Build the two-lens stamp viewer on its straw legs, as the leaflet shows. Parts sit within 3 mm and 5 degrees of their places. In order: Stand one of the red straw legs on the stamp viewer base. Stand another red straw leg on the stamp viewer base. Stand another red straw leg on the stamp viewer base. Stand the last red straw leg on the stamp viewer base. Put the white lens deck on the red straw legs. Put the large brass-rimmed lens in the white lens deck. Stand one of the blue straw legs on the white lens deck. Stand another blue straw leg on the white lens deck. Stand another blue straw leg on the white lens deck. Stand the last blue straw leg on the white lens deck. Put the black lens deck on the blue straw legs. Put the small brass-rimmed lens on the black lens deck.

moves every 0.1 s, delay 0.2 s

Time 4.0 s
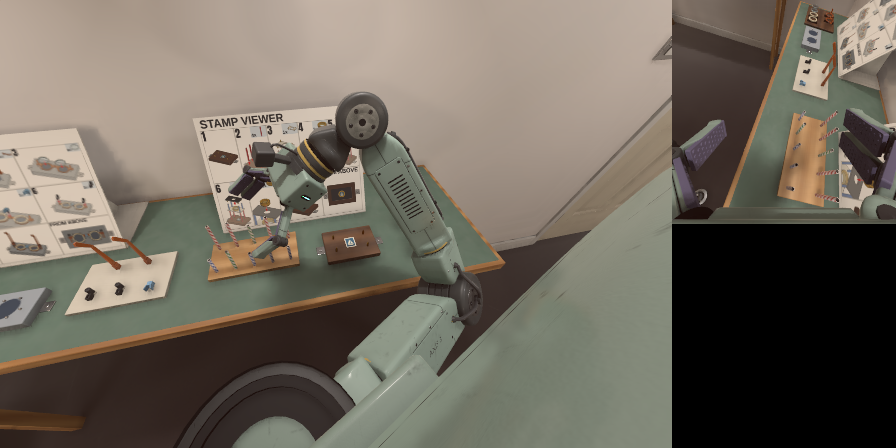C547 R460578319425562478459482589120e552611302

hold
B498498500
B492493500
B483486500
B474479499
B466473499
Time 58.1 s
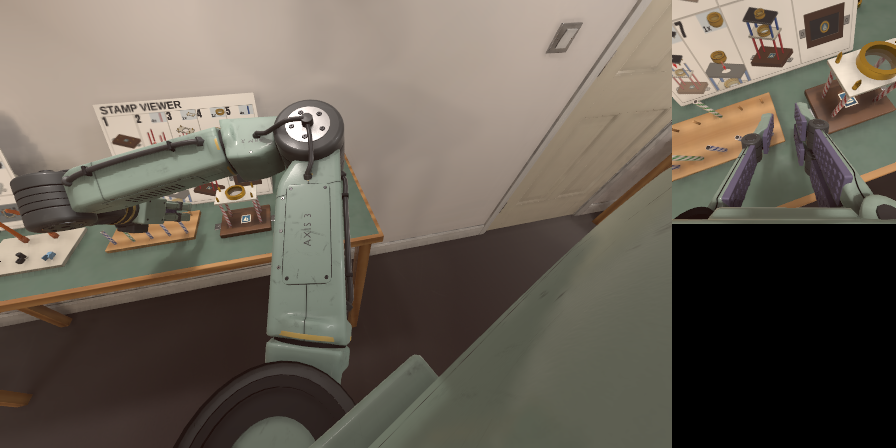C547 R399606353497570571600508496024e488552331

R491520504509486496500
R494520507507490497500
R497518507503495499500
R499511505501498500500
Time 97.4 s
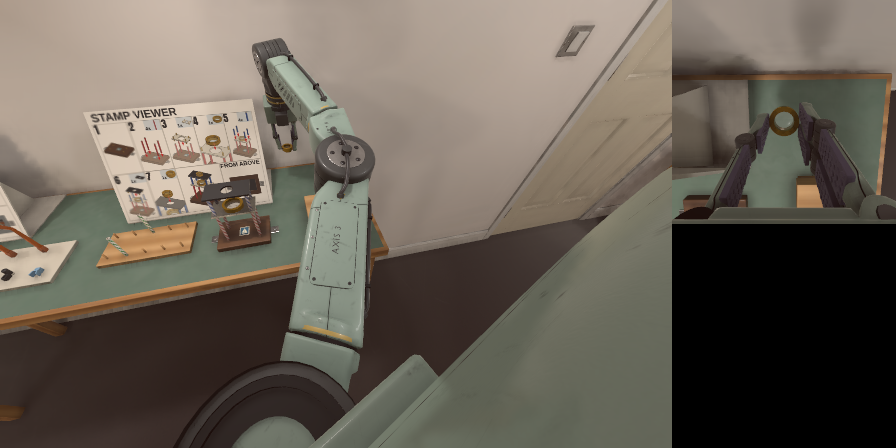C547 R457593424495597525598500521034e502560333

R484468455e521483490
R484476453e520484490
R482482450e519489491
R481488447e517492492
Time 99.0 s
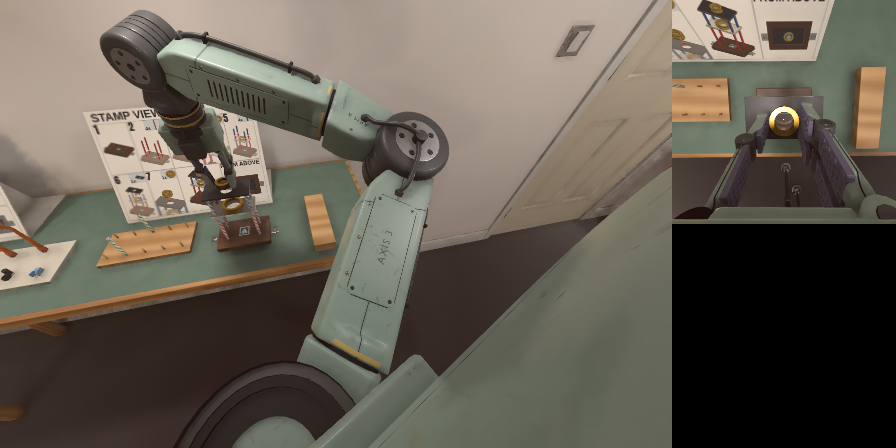C547 R434582358495597524598500521034e521550324

R500504501
R500507500
R500509500
R500508500
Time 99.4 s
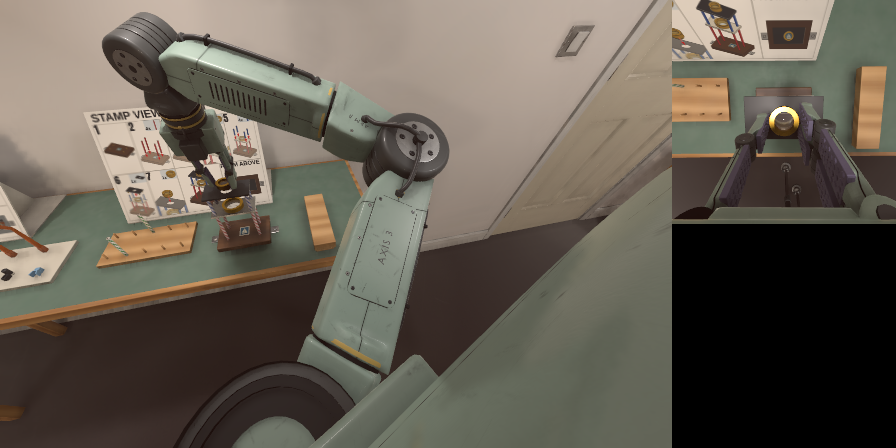C547 R434584358495597524598500521034e521551324

hold
R500502500
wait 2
R500502500500500500516
hold
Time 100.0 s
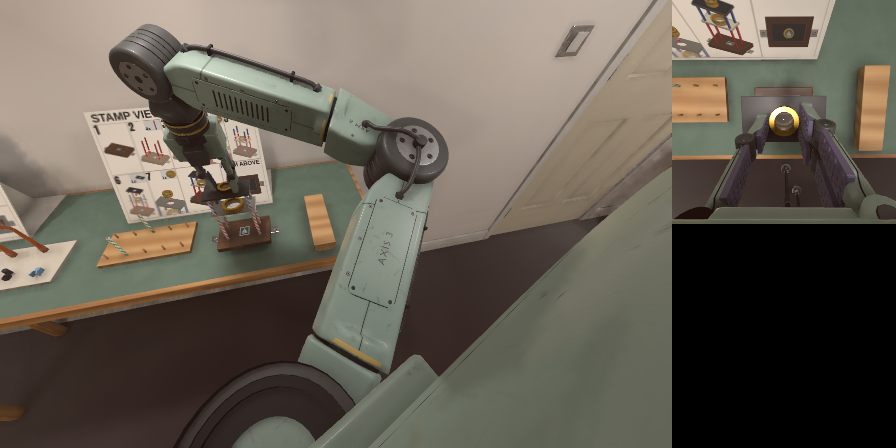C547 R434586358495597524598500521034e521552325

hold
hold
hold
hold
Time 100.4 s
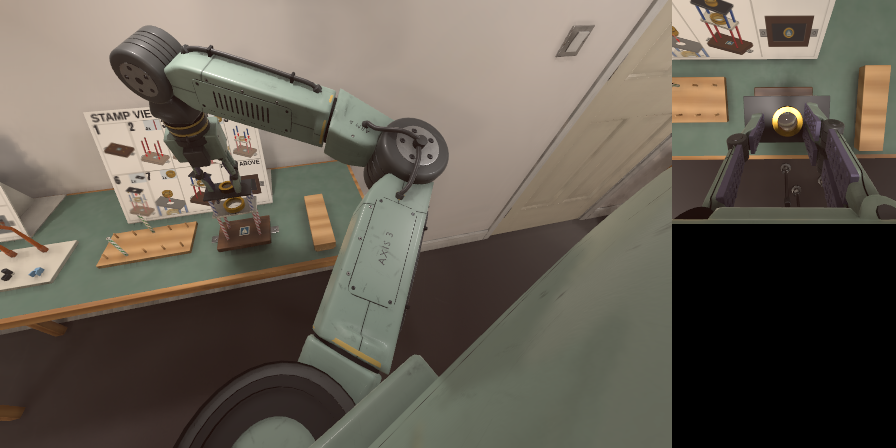C547 R434586358495597524598500521049e521552325

R500494500e499494498
R500485500e498490497
R500479499503500501500e500488495
R501480496508500502500
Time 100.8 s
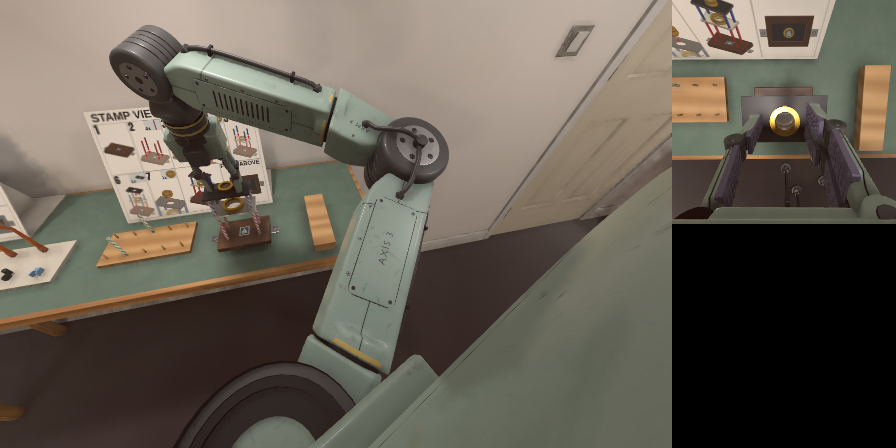C547 R434584358495597524598500521050e521550324

R503482493512500502500
R505482489515500503500
R506482485516500504500
R507483483516500504500
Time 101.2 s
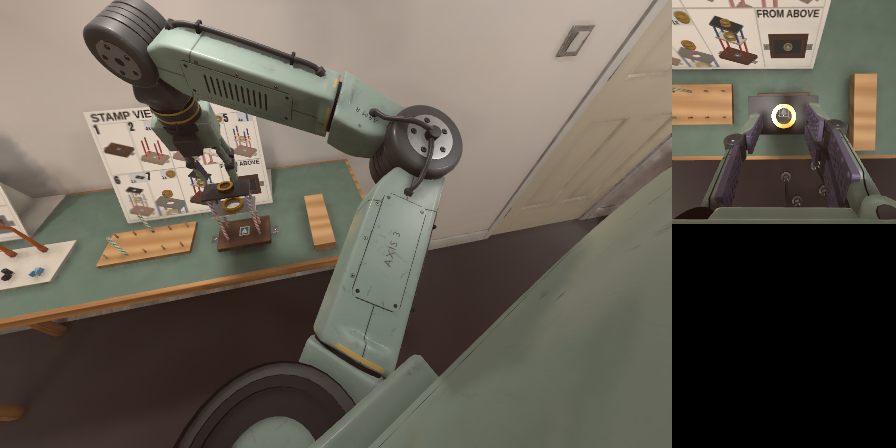C547 R434577357493594534598500521050e524546321

R507485483516500503500
R507487482516500503500e517491484
R506491483514500503500
R505497487511500502500
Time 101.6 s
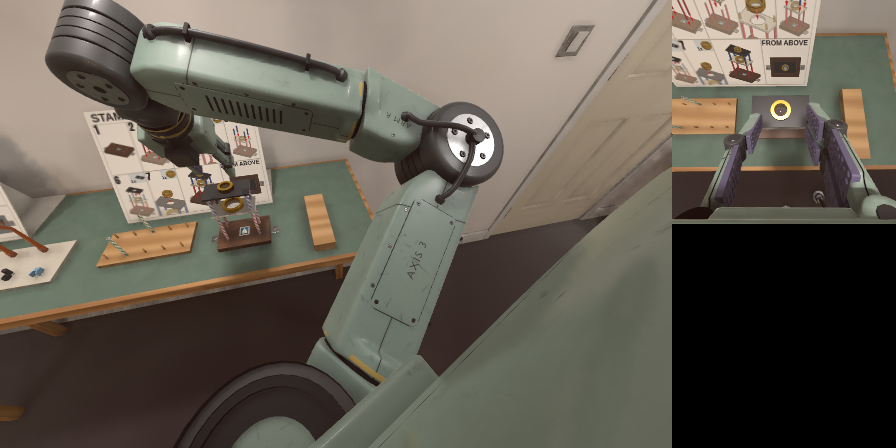C547 R438569349487580558598500521050e534542313

R503501493507500502500
R501501497
hold
hold
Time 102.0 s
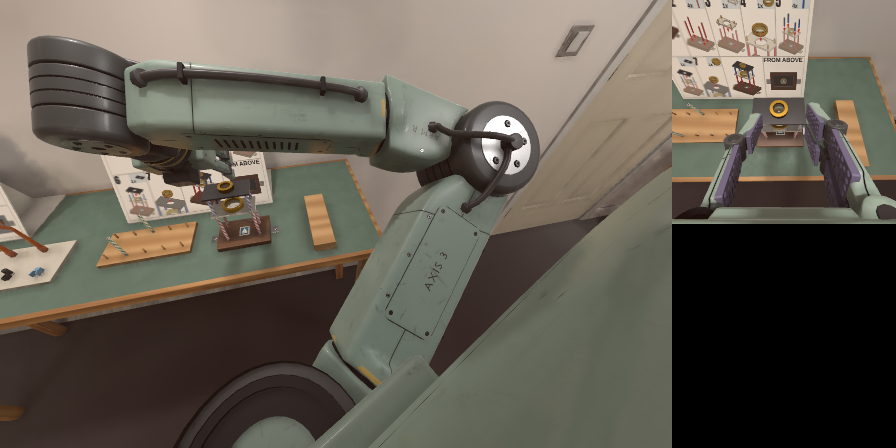C547 R439567344485571569598500521050e537542311

hold
hold
hold
hold
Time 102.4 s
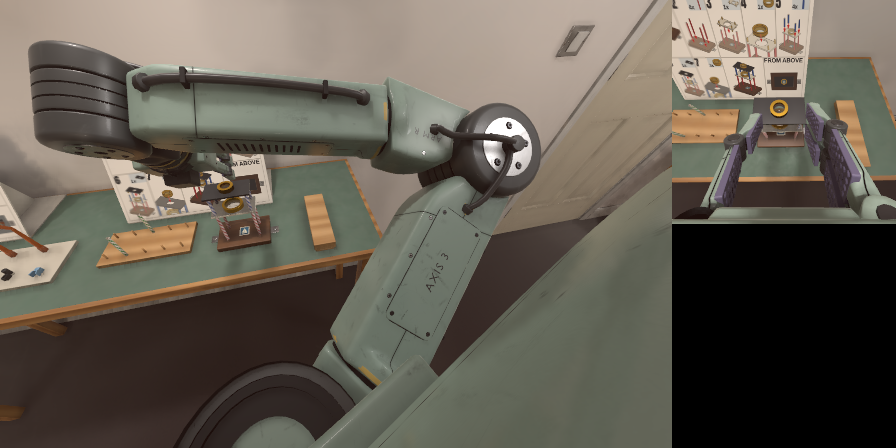C547 R439567344485571569598500521050e537542311

hold
hold
hold
hold
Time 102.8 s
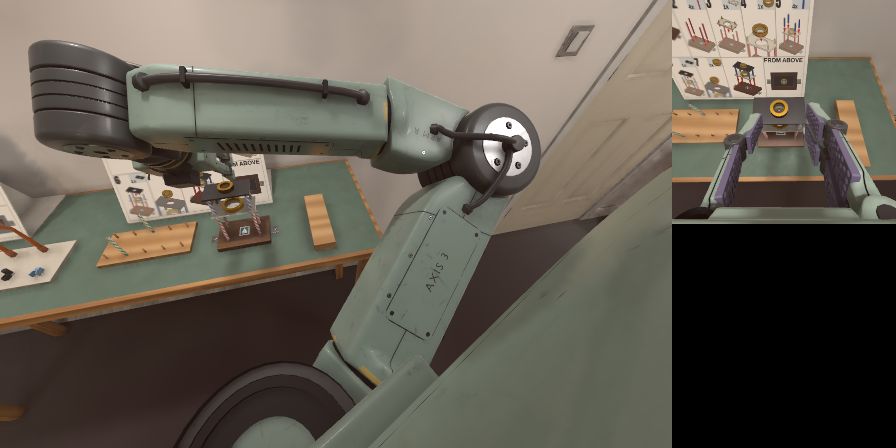C547 R439567344485571569598500521050e537542311

done
